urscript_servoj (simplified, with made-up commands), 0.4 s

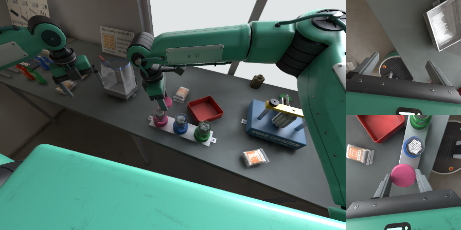R joints 102 -6 -97 92 -80 94 -8, 455 133 142, 5 -22 -97, -97 -24 0, 54. L joints 125 85 -119 121 96 -94 79, 433 452 157, 0 0 -100, 69 -72 0, 110. Torso joints 578. Base. Camera 125 20 539, 56 14 -81, 24 -97 0
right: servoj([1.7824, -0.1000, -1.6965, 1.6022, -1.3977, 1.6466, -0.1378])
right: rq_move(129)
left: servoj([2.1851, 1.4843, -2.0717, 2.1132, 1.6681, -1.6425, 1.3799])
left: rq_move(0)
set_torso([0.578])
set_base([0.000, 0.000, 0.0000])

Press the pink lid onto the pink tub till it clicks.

right: servoj([1.7635, -0.1842, -1.7047, 1.5358, -1.4038, 1.6405, -0.1200])
right: rq_move(143)
left: servoj([2.1851, 1.4833, -2.0716, 2.1136, 1.6688, -1.6421, 1.3811])
set_base([0.000, 0.000, 0.0002])
